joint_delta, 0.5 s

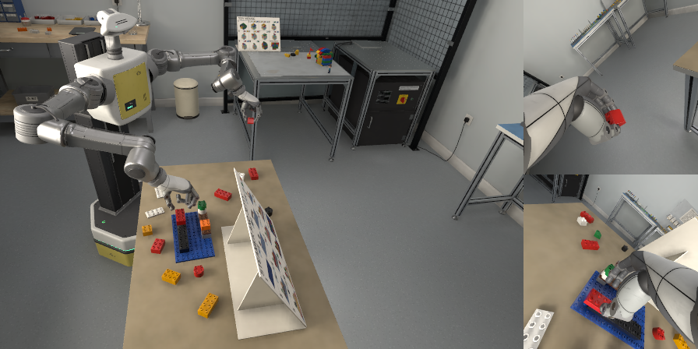R joints 72 87 -77 96 113 -44 -23, 656 -450 87, 0 1 -100, 76 65 1, 42, tips 14 21 134, 26 80 135, 7 80 135, -11 45 64. L joints 68 67 -69 127 49 -90 99, 625 253 98, 0 0 -100, -92 -39 0, 25, tips 15 -29 133, 26 -70 135, 7 -70 135, -11 -47 60. Torso joints 598. Base. Camera 1192 -1178 884, -26 76 -59, 93 37 7

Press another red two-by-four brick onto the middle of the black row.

R545421518547514445441501t500500500i500501500m500501500r500499506 L500500500500500500500485t494459482i497521492m499518492r500501500 B500500500
